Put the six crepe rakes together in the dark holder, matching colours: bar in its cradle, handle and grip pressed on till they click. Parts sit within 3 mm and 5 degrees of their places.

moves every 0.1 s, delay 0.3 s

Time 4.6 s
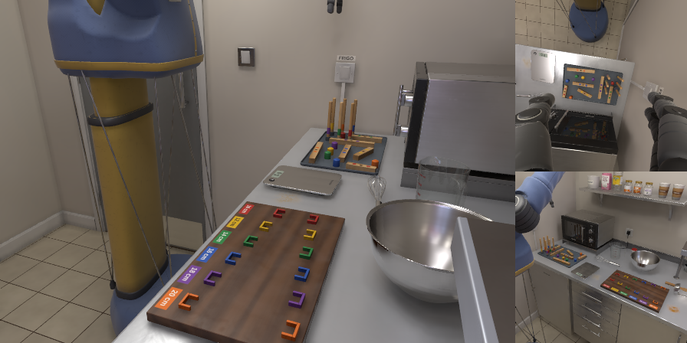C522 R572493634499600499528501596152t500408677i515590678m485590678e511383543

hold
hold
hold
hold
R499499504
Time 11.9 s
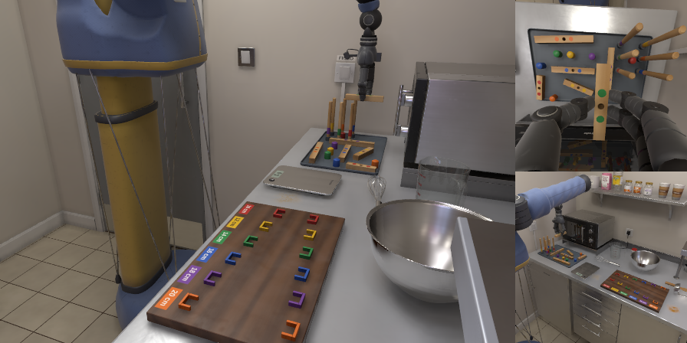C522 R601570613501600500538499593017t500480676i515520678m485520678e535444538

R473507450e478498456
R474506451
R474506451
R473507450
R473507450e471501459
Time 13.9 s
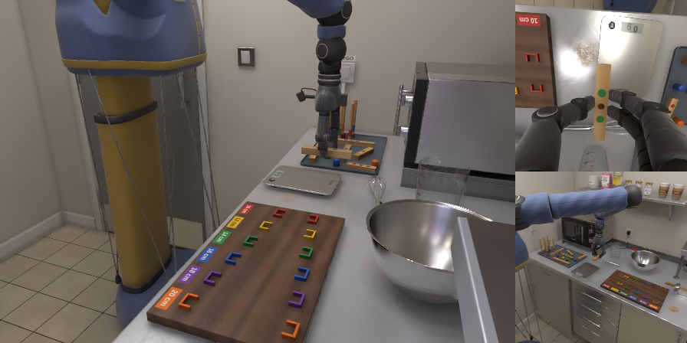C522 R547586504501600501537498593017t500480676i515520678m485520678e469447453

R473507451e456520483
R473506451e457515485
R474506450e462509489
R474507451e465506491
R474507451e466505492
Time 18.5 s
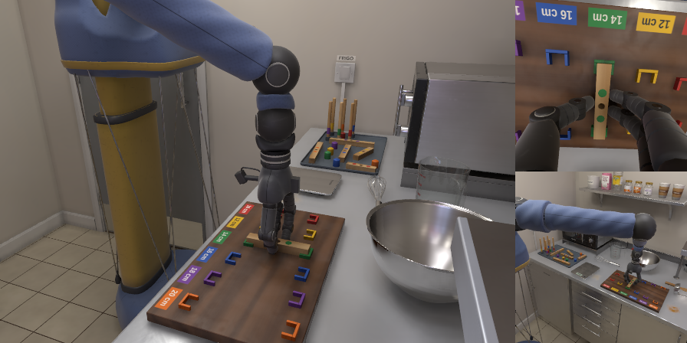C522 R511612431502600502535497594024t500476676i515523678m485523678e416468435

R520474535e517491502
R527484544500501501500
R529492547500502501500
R530496549
R529496549500502500500e536501506
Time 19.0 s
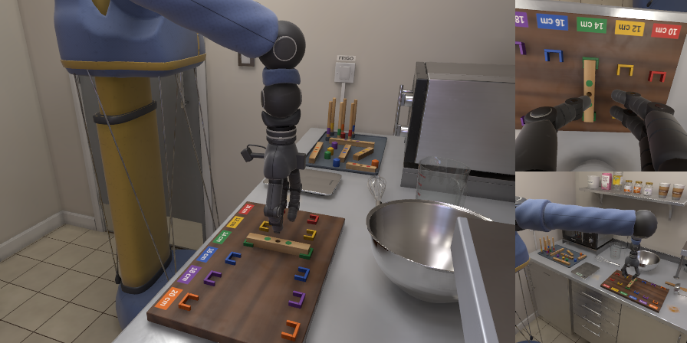C522 R515601439503600502536497593033t500471676i515527678m485527678e417464435

R528496549e538500508
R528496548500501500500e539501510
R529495549500501500500e541500511
R529496549500502500500
R530496548
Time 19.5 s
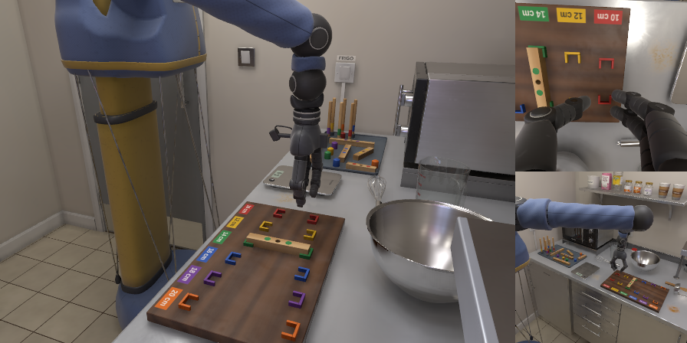C522 R531599463502600501539498592033t500471676i515527678m485527678e435463439

R529497548500502500500
R529495548e542501517
R528495549500501500500e543501519
R529495549500501500500e542502522
R529495548500502500500e543504522
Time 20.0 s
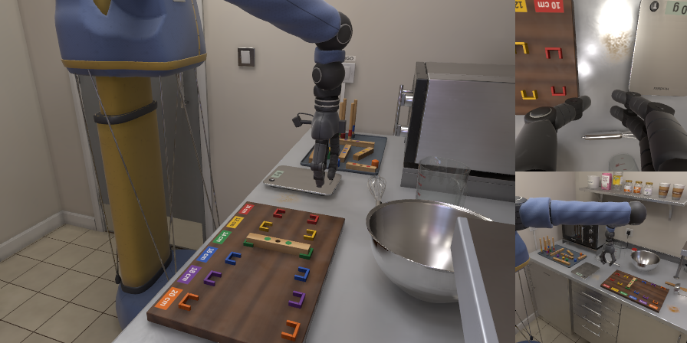C522 R548597491502600501542499591033t500471676i515527678m485527678e461464448

R529495548500502500500e541503525
R529495548e541504526
R529496548500501500500e541506528
R529495548500502500500e539505530
R529495549500502500500e538505532
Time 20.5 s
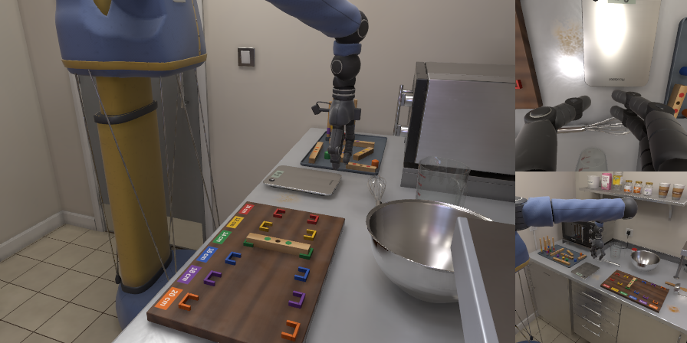C522 R561596513501600500544499590033t500471676i515527678m485527678e479464458

R529495549e538503534
R528496549500501500500e536506535
R529496547500502500500e534507536
R524509542e530512535
R519521533500501499500
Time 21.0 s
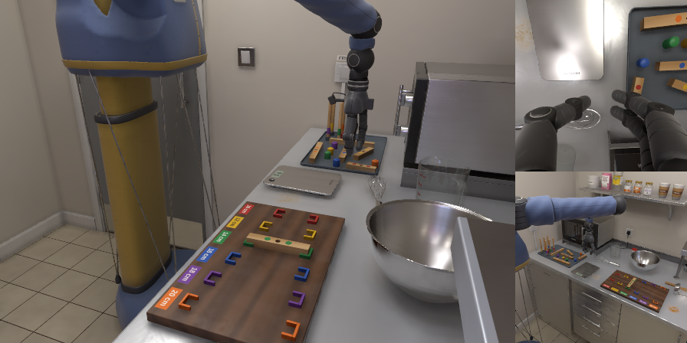C522 R577595538500600500546500589033t500471676i515527678m485527678e500466475

R510525519
R503522507
R500511501
hold
R498499501
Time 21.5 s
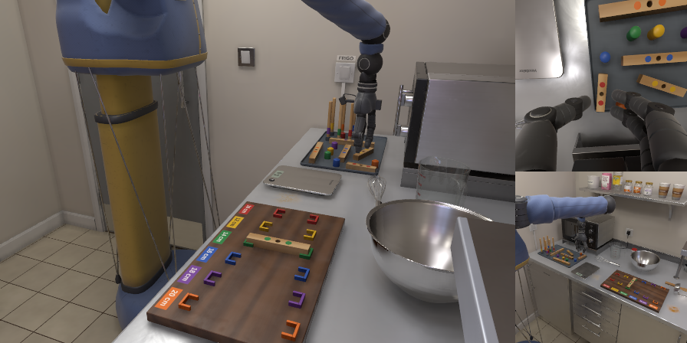C522 R588602557500600500548500587033t500471676i515527678m485527678e514473492

hold
hold
hold
hold
R498499500
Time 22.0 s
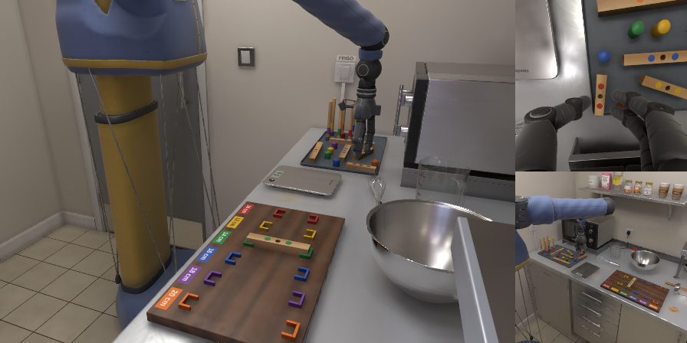C522 R588604557501600500548499588033t500471676i515527678m485527678e513474491

hold
R498499501
hold
hold
R499505502500501501500
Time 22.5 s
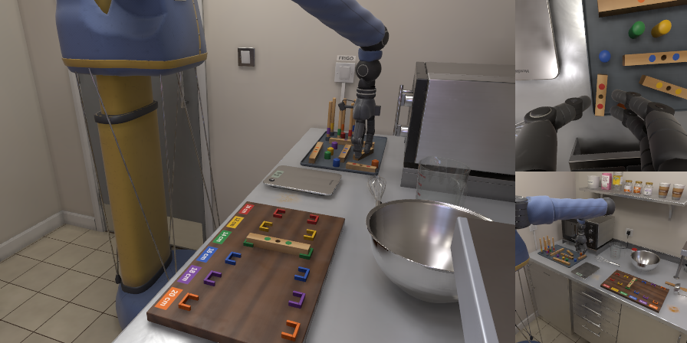C522 R588604557501600500548499588033t500471676i515527678m485527678e513474491

R499512503
R499519503
R500521502
R499518501e504511506
R499512502
R501505504
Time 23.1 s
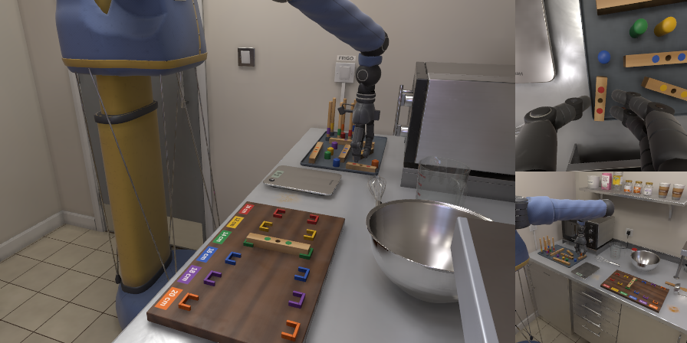C522 R588611557500600500549500587033t500471676i515527678m485527678e514479493

R503500507
R504499509
R503499508
R502499506
R501498504
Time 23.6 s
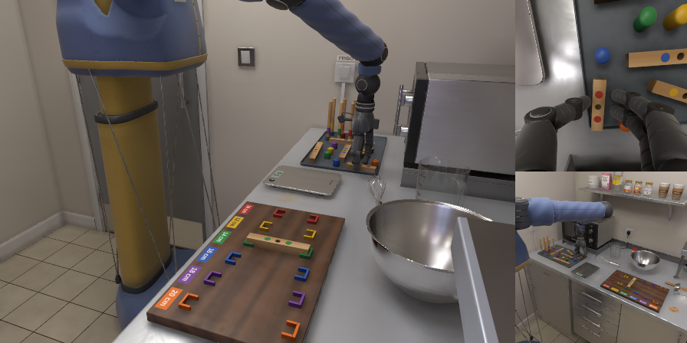C522 R589615559500600500549500587033t500471676i515527678m485527678e515480495

R499500502
R498503500t500504500i500496500m500496500
R498504499i500495500m500495500
R499503500t500504500m500495500
Rt500504500i500495500m500495500
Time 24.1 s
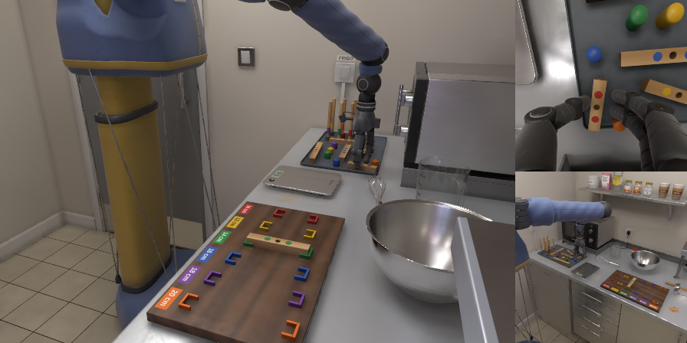C522 R590616561500600500549500587033t500471676i515527678m485527678e516481497

Rt500504500i500495500m500495500
Rt500504500i500495500m500495500
Rt500499500i500499500m500495500
Rt500501500i500499500m500499500
Rt500505498i500496498m500497498
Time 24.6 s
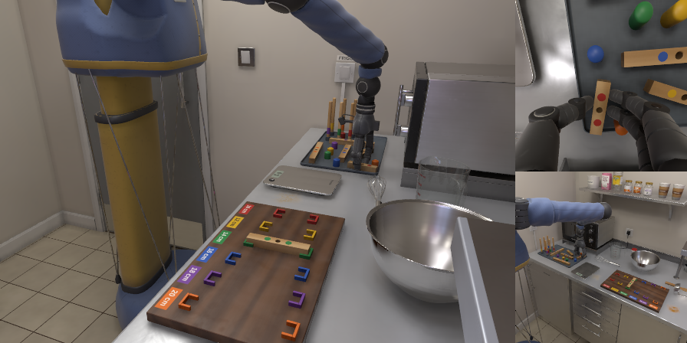C522 R590618560500600500549500587021t500477676i515521678m485520678e516482497

R499497501t500511497i500493498m500495498
R499490501t500513496i500491497m500492497
R497481499
R490471488i500490497m500491497
R481467476500499500500e481478472
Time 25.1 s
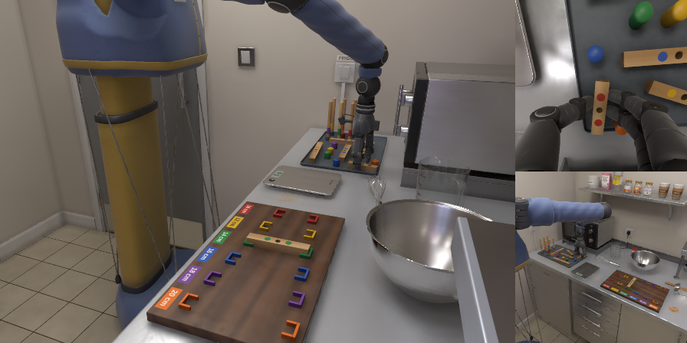C522 R590617560500600500549500587018t500478676i515519678m485518678e516482497

R472474464500498500500e473482464
R467485457500497500500e467488461
R465493454500497501500e465494462
R466494454500497501500e462492463
R465495455500497501500e460494464
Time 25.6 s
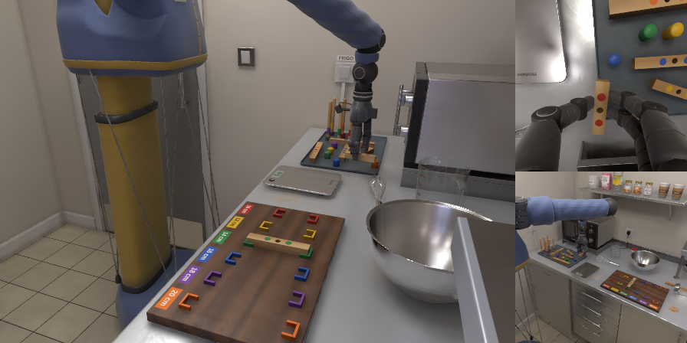C522 R583605551501600500548499588017t500479676i515519678m485518678e509473485

R465494455500498500500e458493465
R465495455500498500500e459496468
R465494454500497500500e458495470
R464496454500497501500e456496472
R465495454500497501500e455495474
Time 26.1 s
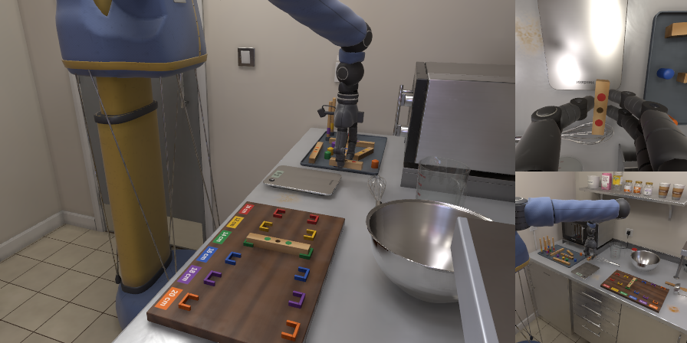C522 R563602524501600501543499590017t500479676i515519678m485518678e483468461

R465496454500497500500e456496476
R466496454500497500500e455496477
R466494455500497500500e454495480
R465496455
R465494454500498500500
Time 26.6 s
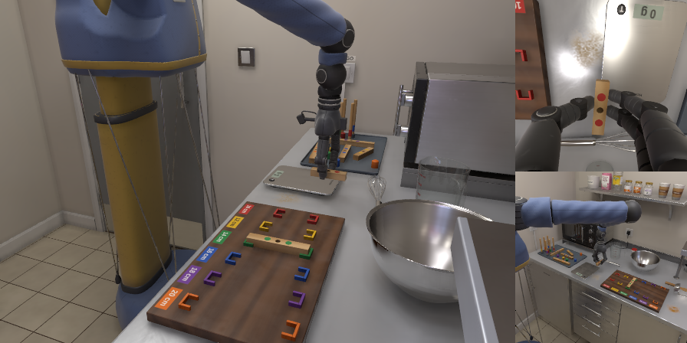C522 R547601501501600501538498592017t500479676i515519678m485518678e464465449

R465498455500497500500
R468507460500497500500e463502489
R474519467
R485522480
R494520493
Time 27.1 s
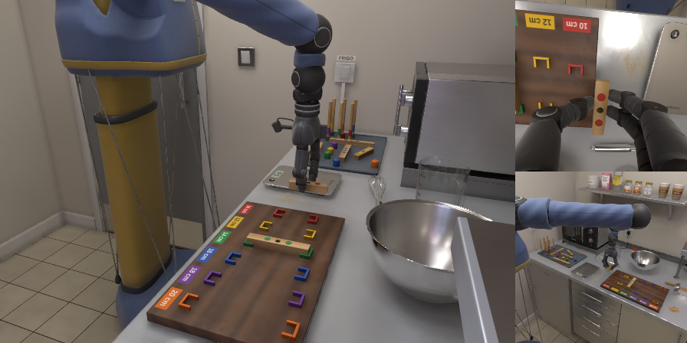C522 R530599476501600502534497594017t500479676i515519678m485518678e438464440

R499510500499499500500
hold
R499498502
hold
hold
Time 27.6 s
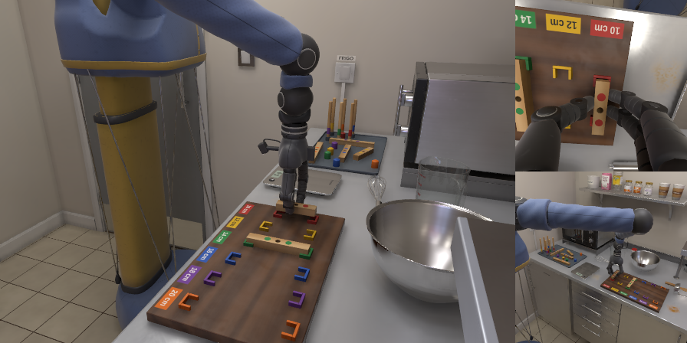C522 R523609466500600502532498595017t500479676i515519678m485518678e432467438

R500498501
R501498501
R501497502
hold
hold
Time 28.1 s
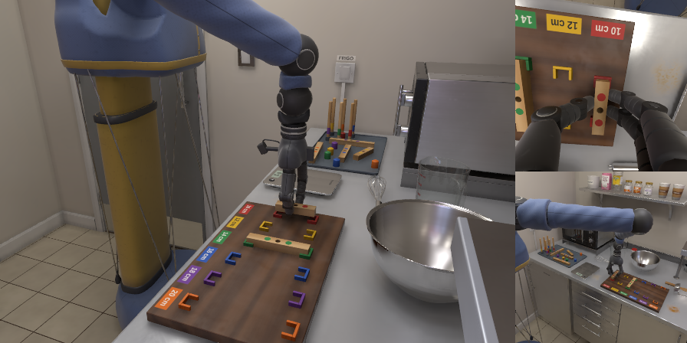C522 R522609466501600502532498595017t500479676i515519678m485518678e432467438

hold
R499501500500501500500
R499504499501502500500
R499506500
R499506501
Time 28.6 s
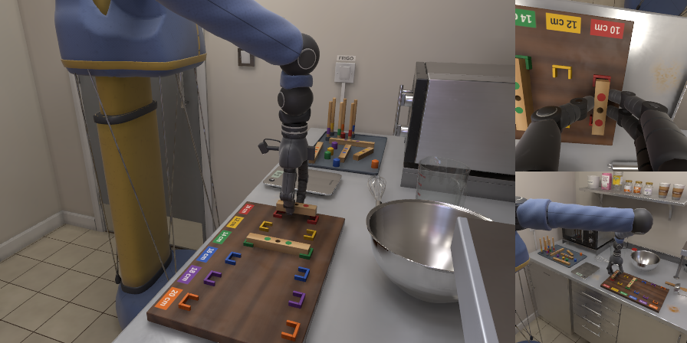C522 R523609467501600502532498595017t500479676i515519678m485518678e432467438

R499506502
R499505502
R499503501
hold
hold
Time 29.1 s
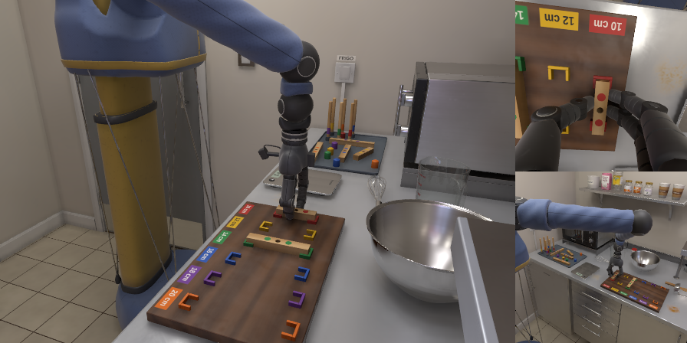C522 R523613466501600503533497594017t500479676i515519678m485518678e433469438

R499499501t500508497i500493498m500493498
Rt500503499i500498499m500498499
R499498501t500499500i500501500m500501500
Rt500498500i500502500m500502500
R499496501t500497500i500503500m500503500
R499493502t500496500i500504500m500504500
R500482503t500496500i500505500m500505500
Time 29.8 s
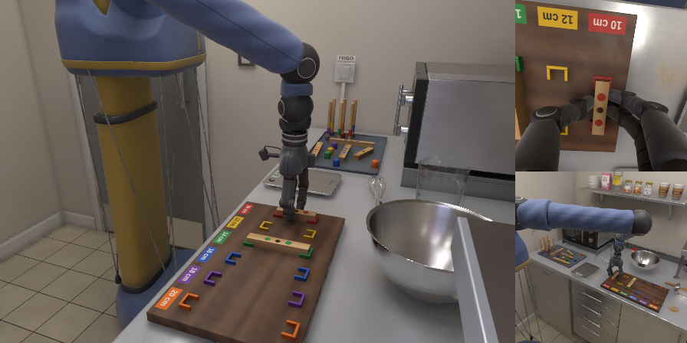C522 R523613466501600503533497594019t500478677i515520678m485519678e433469438

R503472507499499500500m500505500
R511470521499495500500t500497500i500504500m500504500e512487502
R521474535500491500500m500503500e527487506
R528483544500488500500e537493509
R531491547500488500500e543498514
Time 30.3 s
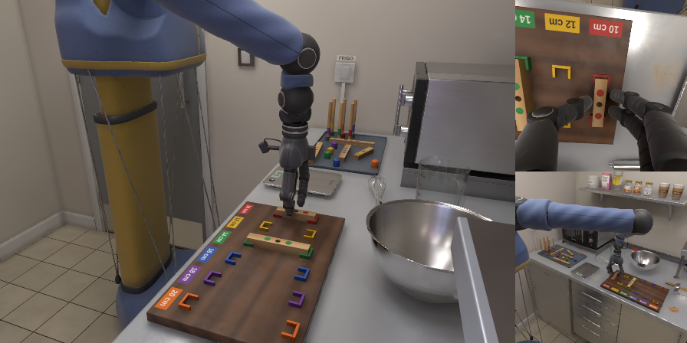C522 R523607467501600503533497594029t500473677i515525678m485525678e431467438

R530497549500488501500e547501515
R529497549500487500500e545500516
R529496548500487500500e545499518
R528496548499487500500e545502520
R529495549499488500500e546501523
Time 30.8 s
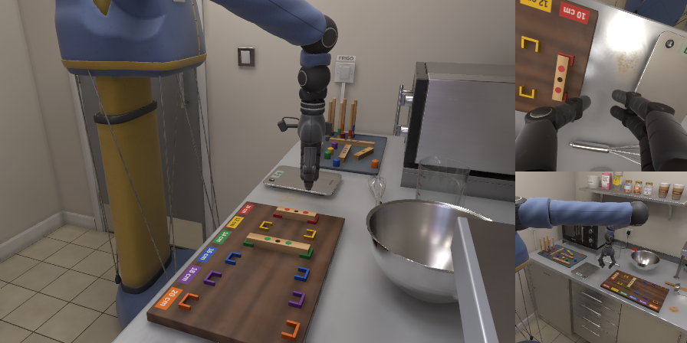C522 R537599488500600502514498599034t500471677i515528678m485527678e450463444

R530496549500488499500e544501525
R531496548500487499500e543500526
R529497548500487500500e542502527
R529496548500488500500e542500530
R530496548500488500500
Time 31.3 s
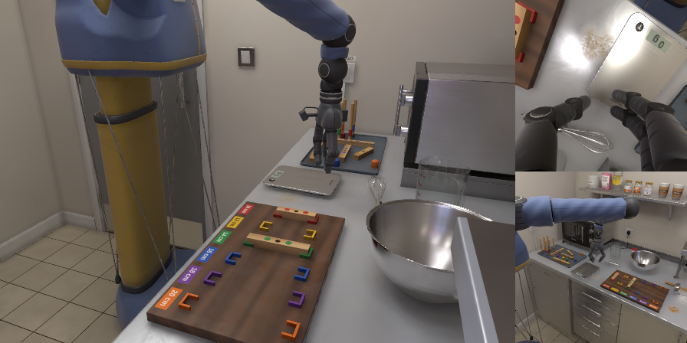C522 R552598513500600502491498600034t500471677i515528678m485527678e474462455

R530496549500488499500
R530496549500487499500
R530496548500487499500e537500537
R530496548500488499500e536499539
R530496548500488499500e534500540
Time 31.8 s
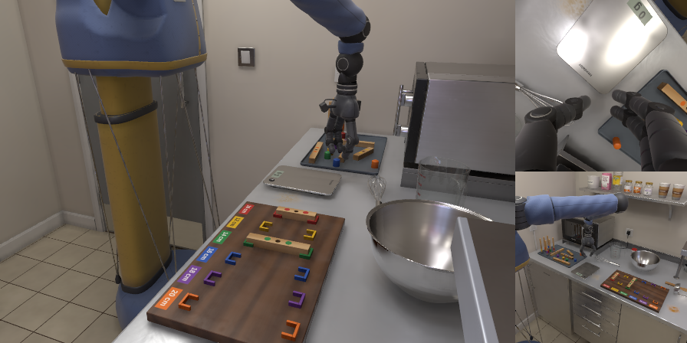C522 R568597538499600501468499595034t500471677i515528678m485527678e497462472

R530496548500487500500e534501544
R529496548499487500500
R530496549499488499500
R529498549500488499500
R528499547500488499500
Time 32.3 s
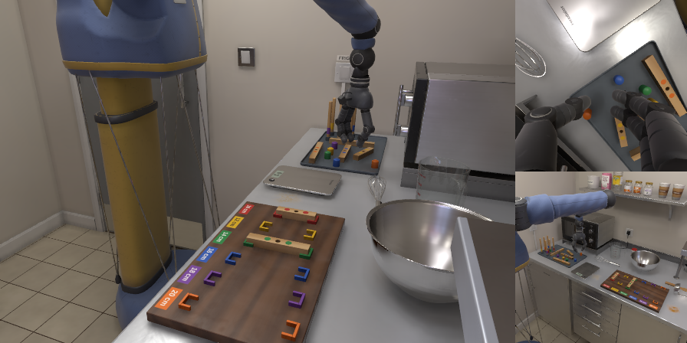C522 R584596563499600501447498585034t500471677i515528678m485527678e516461494

R524510541500489499500
R519523533500491499500e519516540
R511526519
R504520508
R500510500500500499500
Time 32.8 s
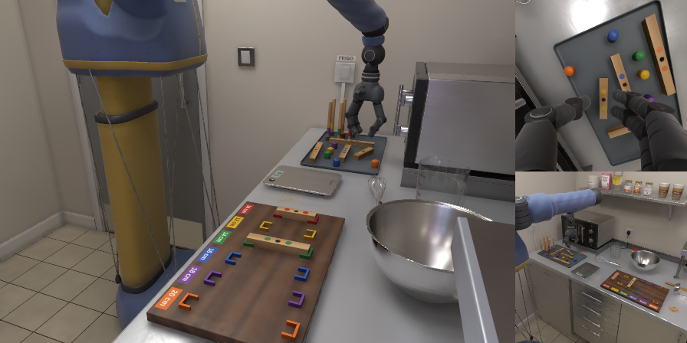C522 R599597587499600501430499571034t500471677i515528678m485527678e529463518

R498503500
hold
hold
hold
hold
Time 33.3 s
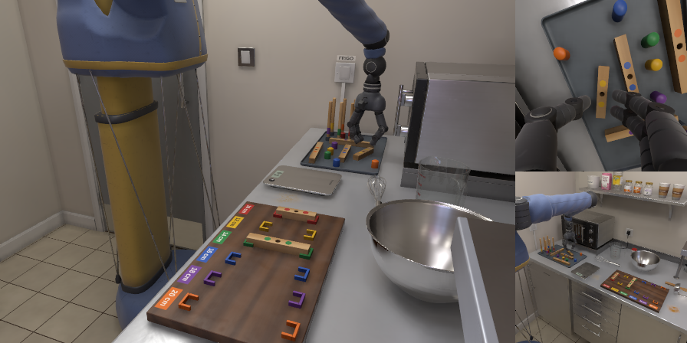C522 R602606592500600501427499568034t500471677i515528678m485527678e532468525

hold
R498499500
hold
hold
R499499502
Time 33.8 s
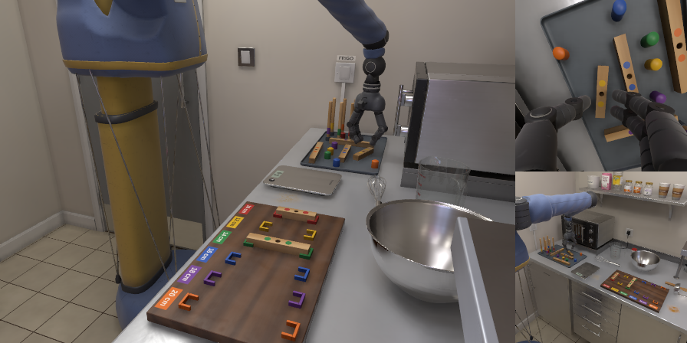C522 R602606592500600501427499568034t500471677i515528678m485527678e532469525

hold
R499503502
R500508502499500500500
R500515502t500505500i500495500m500495500
R500521502
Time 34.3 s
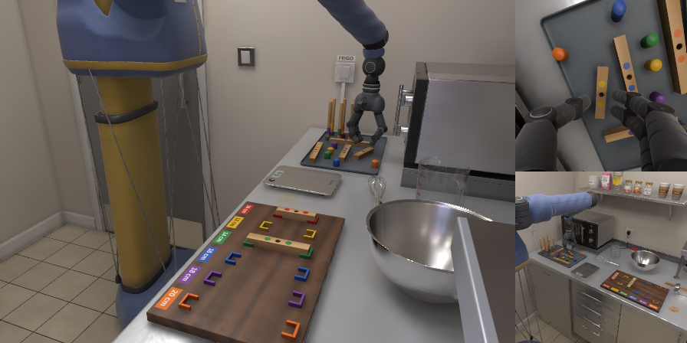C522 R602607592500600501427499568034t500471677i515528678m485527678e532469525

R499521501t500505500i500495500m500495500
R498516501t500505500i500495500m500495500
R499508501t500505500i500495500m500495500
R500503502t500505500i500495500m500495500
Rt500501500i500499500m500499500
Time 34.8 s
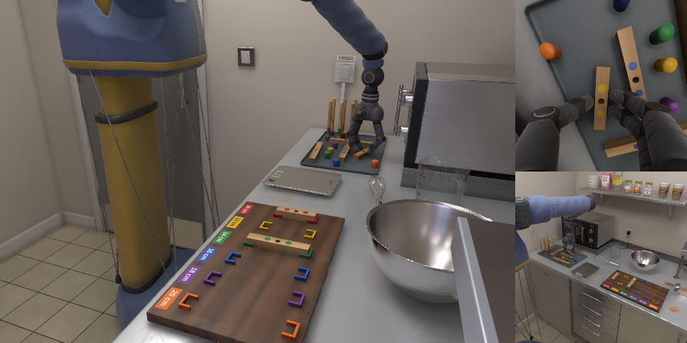C522 R602616592499600500427500568024t500476677i515523678m485523678e533475527

R499499501t500504499i500497499m500497499
Rt500508497i500495498m500494498
R499495501t500511496i500493497m500492497
R499488501t500510496i500493497
R495478494500501500500t500510496i500492497m500491497
R489469483500504500500e493481478
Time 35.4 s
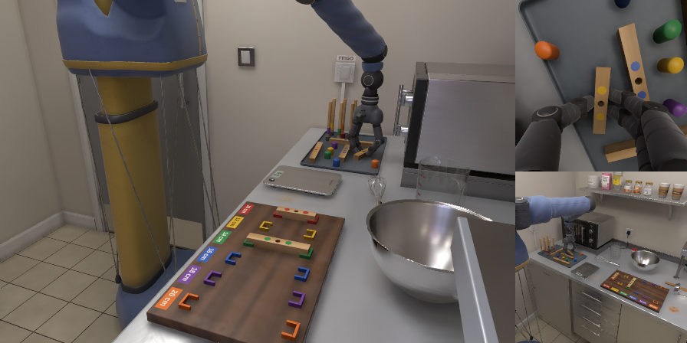C522 R602617592500600500427500568018t500479677i515520678m485520678e533477528

R481470470500507500500e487479466
R475482460500510500500
R472493454500511501500
R471497453501511501500
R471496454501511501500e473498456
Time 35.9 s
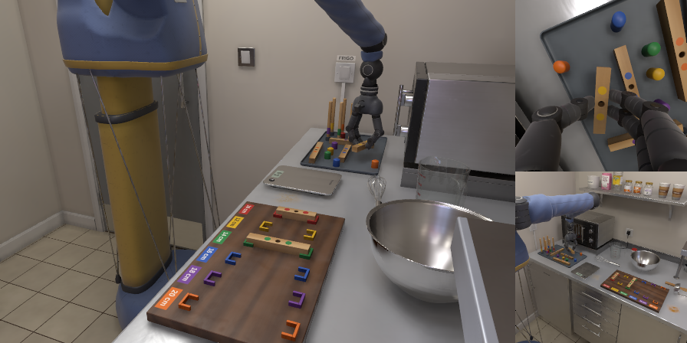C522 R598607586500600500431500572017t500480676i515520678m485519678e529468518

R471496454500512501500
R471495455500512500500
R471496454500511500500
R471496453500511501500e468498463
R471496454500511501500e467497465
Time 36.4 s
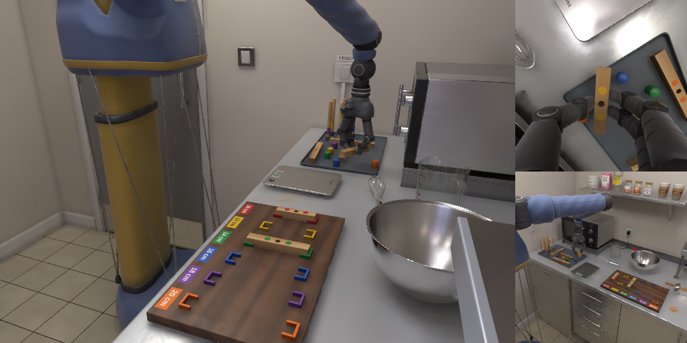C522 R584604561500600501447499585017t500480676i515520678m485519678e515466493

R472496454500511500500e465498465
R471496454500511500500
R471495454500511501500
R470497454500511501500e462499470
R471496454500511500500
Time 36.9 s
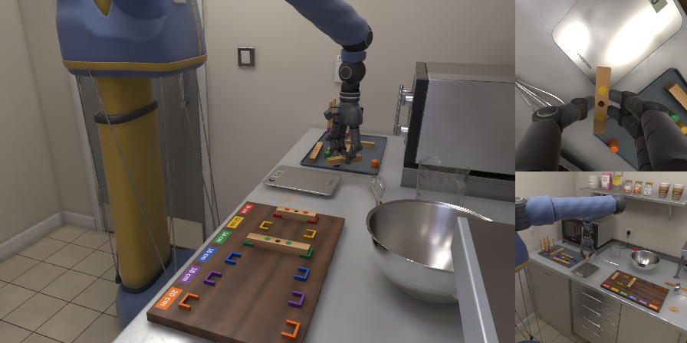C522 R568603533501600501467499594017t500480676i515520678m485519678e492464468

R471495453500512500500
R471495453500512501500
R471495453500511501500e459498478
R471496454500511500500e459497479
R472496454499511500500
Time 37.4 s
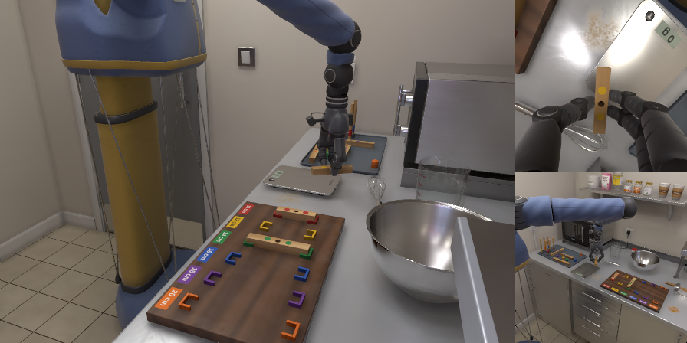C522 R554602510501600502485498599017t500480676i515520678m485519678e474464455

R471496453499511500500
R471496453500511500500
R471495453500512500500e458500486
R471496454500512501500e462499488
R471496454500511501500e462501489
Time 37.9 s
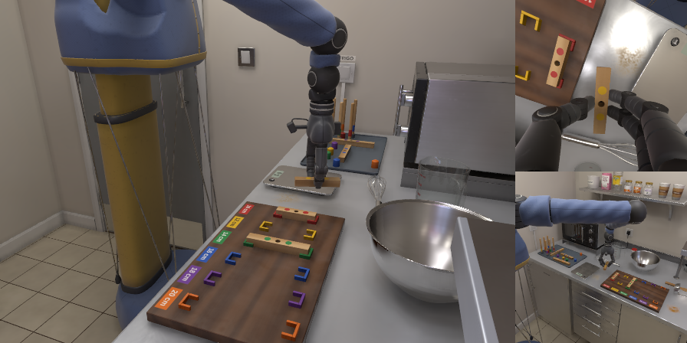C522 R540600485501600502506498600017t500480676i515520678m485519678e452463444

R471496454500511500500e461502491
R474502457499510500500e469503493
R476516464499509500500e480508495
R483523476499506501500
R492522488499503500500
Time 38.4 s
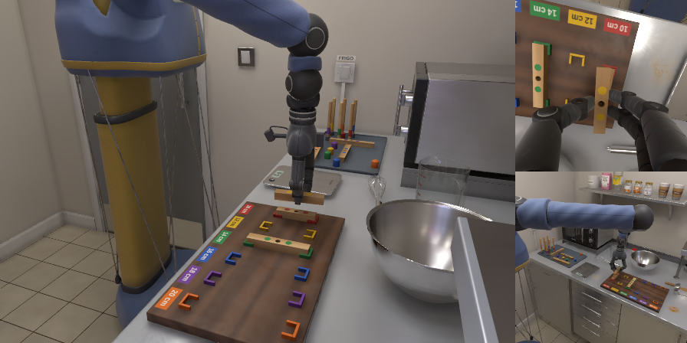C522 R525599459501600503526497596017t500480676i515520678m485519678e429463437

R499515498
hold
R499498502500500500500
hold
hold
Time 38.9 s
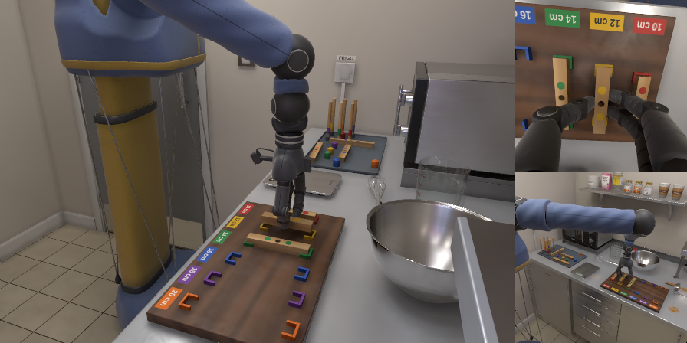C522 R518609447501600502535498594017t500480676i515520678m485519678e424466437

R500501502
R501504502500500499500
R501505502
R499505501
R499505501
